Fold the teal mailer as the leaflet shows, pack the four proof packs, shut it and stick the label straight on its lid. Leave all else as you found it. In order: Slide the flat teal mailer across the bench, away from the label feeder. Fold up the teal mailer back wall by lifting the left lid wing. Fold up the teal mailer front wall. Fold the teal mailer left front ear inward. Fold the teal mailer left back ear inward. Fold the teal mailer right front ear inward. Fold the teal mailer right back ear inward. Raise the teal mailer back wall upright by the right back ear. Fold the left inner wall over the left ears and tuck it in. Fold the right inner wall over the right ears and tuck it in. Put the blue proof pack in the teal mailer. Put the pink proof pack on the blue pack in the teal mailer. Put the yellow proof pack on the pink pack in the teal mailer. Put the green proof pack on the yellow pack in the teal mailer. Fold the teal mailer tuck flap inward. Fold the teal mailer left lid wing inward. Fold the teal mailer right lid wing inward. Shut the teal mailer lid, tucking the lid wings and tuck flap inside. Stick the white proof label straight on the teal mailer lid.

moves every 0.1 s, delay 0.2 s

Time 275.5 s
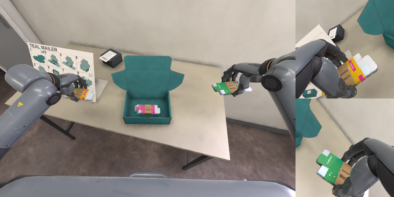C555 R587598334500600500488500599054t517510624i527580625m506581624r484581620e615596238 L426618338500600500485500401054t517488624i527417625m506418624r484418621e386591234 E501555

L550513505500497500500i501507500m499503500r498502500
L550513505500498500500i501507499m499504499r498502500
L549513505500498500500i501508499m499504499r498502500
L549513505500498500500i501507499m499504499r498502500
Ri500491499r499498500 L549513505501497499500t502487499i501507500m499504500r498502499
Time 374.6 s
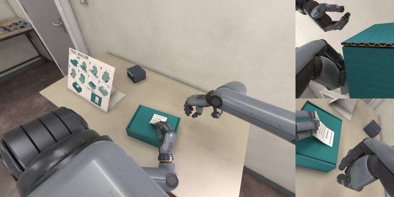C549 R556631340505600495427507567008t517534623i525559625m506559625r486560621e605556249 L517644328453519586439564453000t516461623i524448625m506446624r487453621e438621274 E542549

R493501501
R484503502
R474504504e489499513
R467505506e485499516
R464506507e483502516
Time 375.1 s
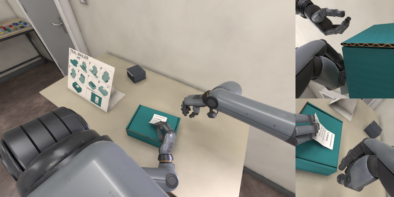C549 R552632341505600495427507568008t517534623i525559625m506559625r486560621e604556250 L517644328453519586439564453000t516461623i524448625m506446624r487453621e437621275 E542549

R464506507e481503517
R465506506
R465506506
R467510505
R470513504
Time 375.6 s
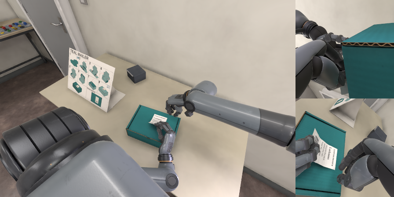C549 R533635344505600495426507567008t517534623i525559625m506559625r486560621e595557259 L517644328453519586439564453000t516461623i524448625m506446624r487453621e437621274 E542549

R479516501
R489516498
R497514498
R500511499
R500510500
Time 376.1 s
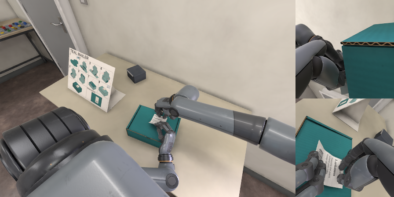C549 R522643345505600495427507568008t517534623i525559625m506559625r486560621e586562264 L517644328453519586439564453000t516461623i524448625m506446624r487453621e438621274 E542549

R500509500
R500508500e498501501
R500506500
R501504500
hold
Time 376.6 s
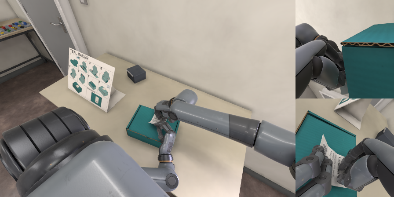C549 R521648345505600495426507567008t517534623i525559625m506559625r486560621e585564264 L517644328453519586439564453000t516461623i524448625m506446624r487453621e438621274 E542549

R500500500
hold
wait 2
R500501500
R500504500
R500506499
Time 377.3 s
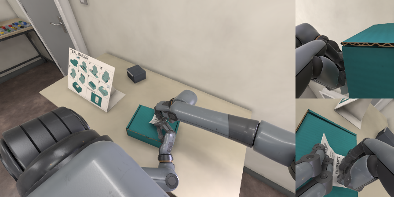C549 R521648345505600495427507567008t517534623i525559625m506559625r486560621e584565264 L517644328453519586439564453000t516461623i524448625m506446624r487453621e437621274 E542549

R501508499
R501509499
R502510498i500503501m500502501 Lt499496499m500501500r500499500
Lt499495499
R503510498i500505502m500504502 Li500503499
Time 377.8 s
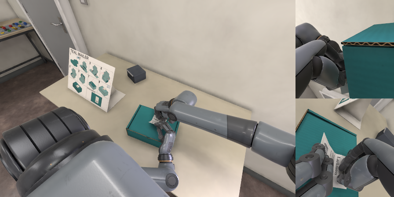C549 R521649346504600496427506568006t517534623i524556624m506557624r486560621e584566265 L517644329453519586439564453000t517461623i524448625m506446624r487453621e438621275 E542549

R503511498 Lt499495498m500502499
Ri501506502 Li500504499
Ri501507502m500505502
hold
Ri501508503m500506503
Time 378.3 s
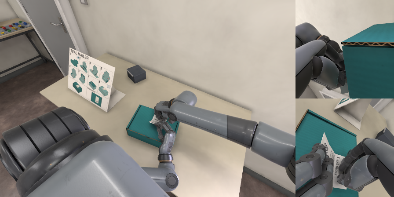C549 R521649346504600496427505568006t517534623i524556623m506557623r486560621e584566265 L517644329453519586439564453000t516461623i524448625m506446624r487453621e438621275 E542549

Ri501509503
Rm500506503
R502512498i501509503m500506503
Ri501510503m500507503
hold
Ri501511503
Rm500507503 Lt500497499i500502499m500501499
Ri501512503m500508503 Lt501500500i500501500m500501500
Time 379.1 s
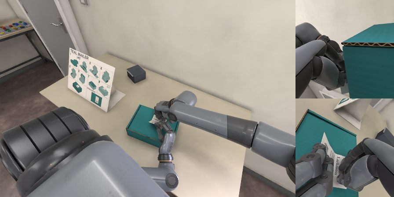C549 R521649346504600496427505568007t517534623i524557624m506558624r486560621e584566265 L517644329453519586439564453000t516461623i524448625m506446624r487453621e438621275 E542549

Lt500501500i500499500m500499500r500499500
R502511498i501513503 Lt500502500i500498500m500498500r500498500
Lt499502500i500497500m500497500r500497500
Ri501512503m500507503 Lt499503500i500496500m500496500r500496500
Ri501512503 Lt500509500i501489500m500492500r499489500
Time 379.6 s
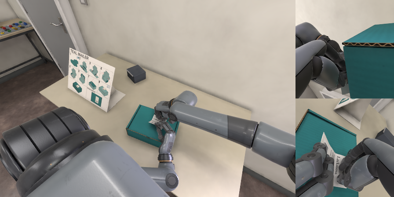C549 R521649346504600496427505568008t517534623i525558624m506559624r486560621e584566265 L517644329453519586439564453000t517463623i524447625m506445624r487451621e437621275 E542549

Ri501513503 Lt500511500r499491500
Lt500510500m500495501r499491500
Rm500507504 Lt499508500r499493501
Ri501513504 Lt499506500m500499500
Rm500506504 Lt499503500
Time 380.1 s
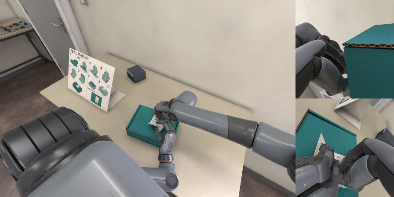C549 R521649346504600497426505568008t517534623i525558624m506560624r486560621e584566265 L517644329453519586439564453020t518473623i525436625m506437625r486440620e437621275 E542549

L500501501r500499500
L499501499t499499500
Ri501514502 L498501497t499498500
R501511499i501515502 L498500495t499498500
L498500495t500496500
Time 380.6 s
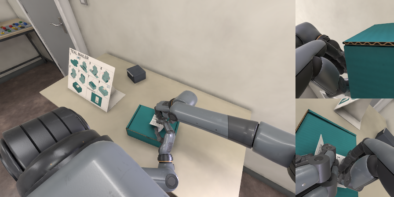C549 R521649346504600497426505568008t517534623i524557625m506559625r486560621e584566265 L517644328453518586439564453023t517476623i525436625m506436624r486436621e437621275 E542549

Rm500506502 L498501497t501496500e498499502
L497500496
L496500493t500498500
Ri501512502 L495500490
L495500489
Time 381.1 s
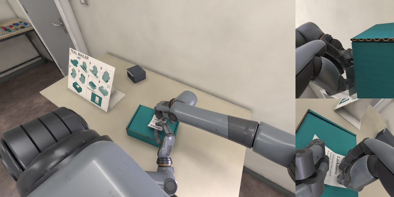C549 R521649346504600497426505568009t517534623i525560625m506560625r486560621e584566265 L515643325453519586439564453019t517471623i525436625m506436624r486436621e436620275 E542549

Ri501511502 L496500492
R500511500m500505502
hold
Ri501510502
Rm500505502
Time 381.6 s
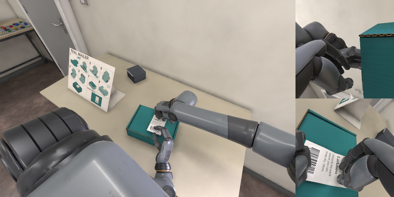C549 R521649346504600496427505568009t517534623i525560625m506560625r486560621e584566265 L514643320453519586439564453018t517471623i525436625m506436624r486436621e434620272 E542549

L500501502
R501511499i501510503
L500502503
L500502504
hold
Ri501510502m500504502
hold
Lt500499500i500503499m500501500r500503500
Rm500503502 L497499503499501497500t500496500i499506499m500504500r500505500
Ri501509503 L493497505497502494500i500505500r500505500
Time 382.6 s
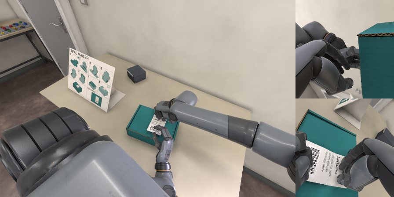C549 R521649346504600496426505568009t517534623i525560625m506560625r486560621e584566265 L514643321453519586439564453018t517471623i525436625m506436624r486436621e434620272 E542549

L488494507495503490500t500496500i500503500m500504500r501506500
L485492507493505486500t500496500i500504500m500504500r500506500
R501512499 L484492508493505485500i500504500m500504500r501506500
L484493510493505485500t500496500i500504500m500505500r500505500e475483510
Ri501510502 L486495512492505485500t500496500i500504500m500505500
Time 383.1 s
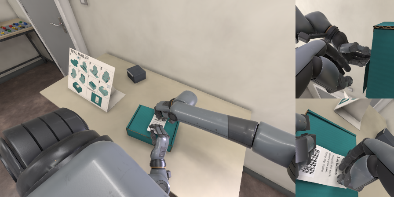C549 R521649346504600497426505568009t517534623i525559625m506560625r486560621e584566265 L509641322461531587447569451008t517466623i525442624m506441624r487443621e427616273 E542549

L487497514492505485500t500496500i500504500m500505500
L487500516493505485500t500496500
Rm500503502 L488502518493505484500i500501500m500499500
L489504519492505485500t501493498i500504498m500502499
L489504520492505485500t502483493i499511496m500505498
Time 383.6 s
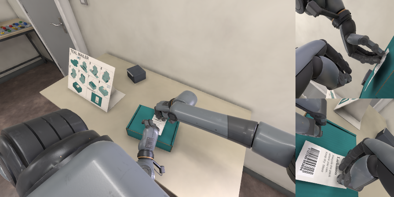C549 R521649346504600497426505568008t517534623i525559625m506559625r486560621e584566265 L502639328481551584463575446000t517461623i524447625m506448624r487448621e414606278 E542549

L489505521493505485500t503478490i499514494m500507497
Ri501511502 L489506521493505485500t502487495i499509497m500504498
L489512523493505486500t501497499i500503499m500501500e489479516
L490518523494504488500t501501500i500501500m500500501e494485514
L494517518496502493500
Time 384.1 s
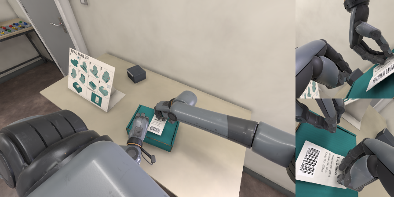C549 R521649346504600497426505568008t517534623i525559625m506559625r486560621e584566265 L497642337505564577479576439000t516457622i524448625m506450624r487448621e405594285 E542549

L498513510t500499499
Rm500504502 L500507505m500501499
L500503502500500500500
Ri501511503m500504502
hold
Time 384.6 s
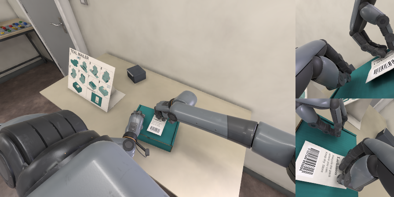C549 R521649346504600497426505567008t517534623i525559624m506559625r486560621e584566265 L494649344516567573485574435000t516460623i524448625m506450625r487448621e404591289 E542549

Li500502499
L501503502
L501505502t501497500
L500506502i500502499
L500505502
L501505502
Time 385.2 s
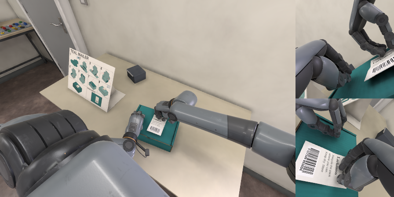C549 R521649346504600497426505568009t517534623i525559625m506559625r486560621e584566265 L494649344516567573485575435000t516460623i524448625m506450624r487448621e404591289 E542549

L501506502
L500507502t501495498i500504498m500502499
Lt502485493i499511495m500505497
Rm500503501 Lt504475487i499518492m500509495
Lt504477488i499517493
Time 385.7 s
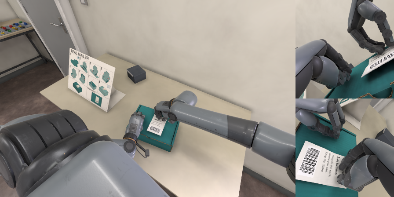C549 R522649346504600497427505568009t517534623i525559625m506560625r486560621e584566265 L494651344516566573486575435000t516456622i524447625m506449624r487448621e404592288 E542549

Lt503486493i499512495m500506497
Lt501494497i499507497m500503499
Lt500502500i500502499m500501500
Rm500502501 L500504502t500505500i500501500m500500501
L500505502i500501500
Lt501495497i499507497m500503498
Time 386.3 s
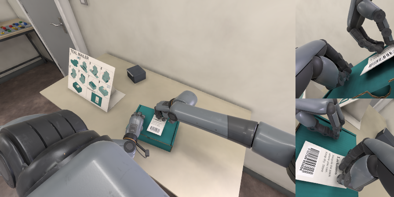C549 R521649346504600497427505568009t517534623i525559625m506560625r486560621e584566265 L494652344516566573486575435000t516455621i524446625m506449625r487448621e404592288 E542549

L500505502t502485493i499514494m500507496
L500505502t503479489i499517492m500509495
L500505502t503482490i499514493m500507496
Lt501490495i499510496m500505498
Rm500501501 Lt501496499i499506498m500503499r500504500
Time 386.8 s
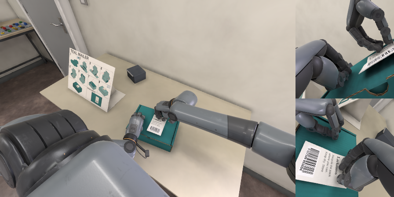C549 R521649346504600497427505568009t517534623i525559625m506560625r486560621e584566265 L494652344516566573486575435000t516453619i524448624m506449625r487448621e405593288 E542549

L500504503t501501501i500504499m500503499
Lt501500501i499506498r500500499
Lt501498500i499507497
Lt501497500i499509497m500504498r500497500
L500505503t502496499m500505498
R499510494i501510502 Lt502495499i499510497
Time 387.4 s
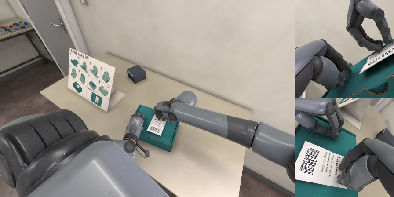C549 R522649346504600497427505568009t517534623i525559625m506560625r486560621e584566265 L494652344516566573486575435000t516453619i524446625m506448625r487450620e405593288 E542549

R497508489 L500506503t502494498i499511496m500506497
R495507486 Lt502493498
R495507485m500499500 Lt502493497
R495507485i500505501 L500505503t502493496i499512495
R495506485i500502500m500499499 Lt502492495
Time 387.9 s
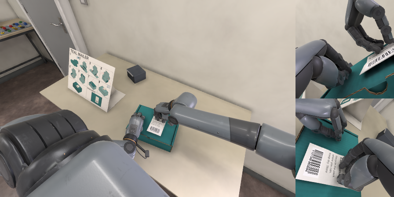C549 R520649343504600497427505568011t517534623i525564626m506560625r486560621e586565264 L494652344516566573486575435000t516451620i524446626m506448625r487449621e405593288 E542549

R495506486i500500501
R495506486i500498500 Lt502493497i499511496r500504500
R495505486i500498500 Lt501497499i499508497m500505498
R495505486i500498499 Lt501502501i500506498m500503498
R495505487i500498499 Lt501503502i500505498m500503499r500497500
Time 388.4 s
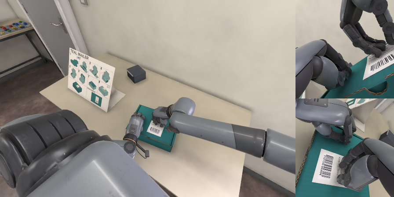C549 R518649336504600496427506568011t517534623i525564626m506559625r486560621e590565262 L494652344516566573486575435000t516452619i524446625m506448625r487449621e405593288 E542549

R496505487i500498499 Lt501502502i499506498
R496504487i500498500 Lt501500501i499507497m500504498
R496504487 Lt501499501i499508497r500499500
R496504488 Lt502498500i499509496m500505497
R496505488 L500504503t502497500i499510497
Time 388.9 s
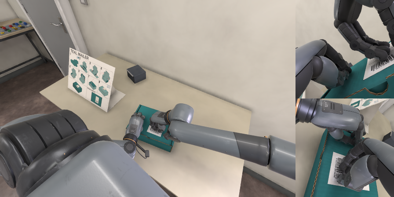C549 R515649329505600496427506568009t517534623i525560624m506559624r486560621e592567259 L494652344516566573486575435000t516452620i524445626m506447625r487449621e405593288 E542549

R497504492 Lt502497499
L500505503t501499499i499509497m500505498
R500504499 Lt500507501i500504498m500502499
Lt500504501i499506498m500503499
R501503499t500497500i500505501m500503500r500503500 L500504502t501497499i499509497m500505498
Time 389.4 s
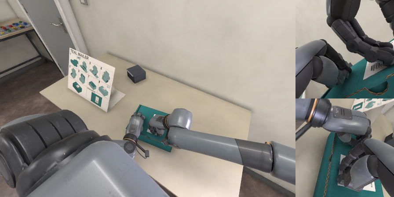C549 R513649325505600496427506568008t517534623i524558624m506559624r486560621e594568258 L494652344516566573486575435000t516451620i524445626m506447625r487449621e405593288 E542549

R502493499t500492500i501512500m500510500r499508500 L499494502t500506501i500501499m500497499r499493501
R505481498t500487500i502519500m500516500r499513500 L497481504t499526504i502483502m500482502r499484501
R516470495500503500500t500483500i502519499m500517500r499511500 L491470512500499500500t498538503i503467502m500472501r498473501
R530467490501506500500t500482500i502516500m500517500r499514500 L484468519t500535502i502475501m500472500r498473499
R540472487501508501500t500486500r499513500 L479472526500498500500i502483498
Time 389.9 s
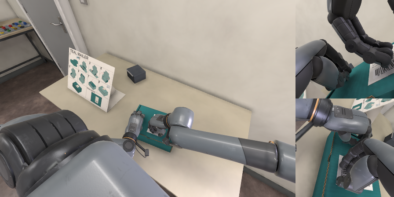C549 R514646323505600495426507567025t517527623i526569625m506568624r486567621e595566256 L494649344516567573485574435000t516459621i524443626m506443625r486442622e403590287 E542549

R546478487501510501500r499511500 L476478531t501508500i501495498
R548483488500511501500e528485464 L473483534500498500500
R548485488500511501500t500499500e524484464 L472485535500497500500
R548485488501511501500e522486460 L471486535500497500500t501499500i500500499
R548484487501511501500e519486459 L472486533500497501500e499467511
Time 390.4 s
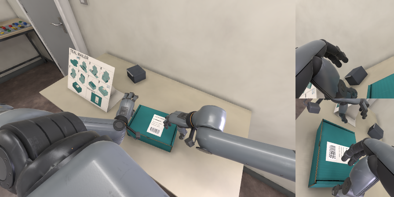C549 R535632318503600497438504578060t517509623i527585625m506585624r484585621e611557241 L482635359514567573487574434062t516493623i527414626m506415625r484415621e397571295 E542549

R548484486501512501500e515485460 L477488527i500501499m500500499e501474509
R547485487501511501500 L484491520500498500500e500482505
R539488490501509500500 L491495512
R529491493500507500500
R515496496
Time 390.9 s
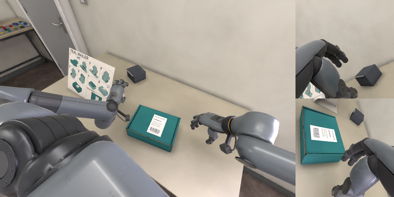C549 R561623311500600499456501590060t517508623i527585625m506585624r484585621e621549219 L469629374511568573490574433061t517492623i527415625m506415625r484415621e396556300 E542549

R505498500
hold
hold
hold
hold
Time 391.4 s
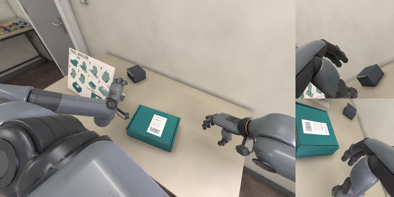C549 R569621309500600499461501592060t517508623i527585625m506585624r484585621e622546213 L468629375511568573490574433060t517492623i527415625m506415624r484415621e397556300 E542549

L499500499
L499499498
hold
L500500499
hold
hold
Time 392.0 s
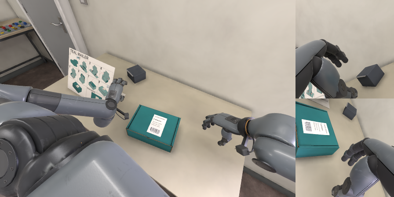C549 R569621309500600499461501592060t517508623i527585625m506585624r484585621e622546213 L468628375511568573490574433060t517492623i527415625m506415624r484415621e396555299 E542549

hold
hold
hold
hold
hold
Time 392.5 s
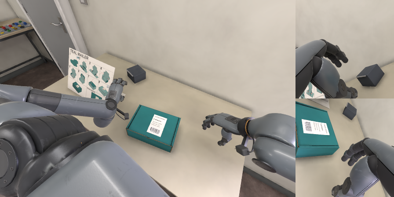C549 R569621309500600499461501592060t517508623i527585625m506585624r484585621e622546213 L468628375511568573490574433060t517492623i527415625m506415624r484415621e396555299 E542549

hold
hold
hold
hold
hold
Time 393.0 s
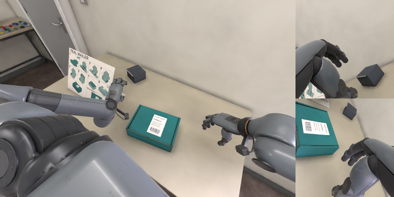C549 R569621309500600499461501592060t517508623i527585625m506585624r484585621e622546213 L468628375511568573490574433060t517492623i527415625m506415624r484415621e396555299 E542549

done
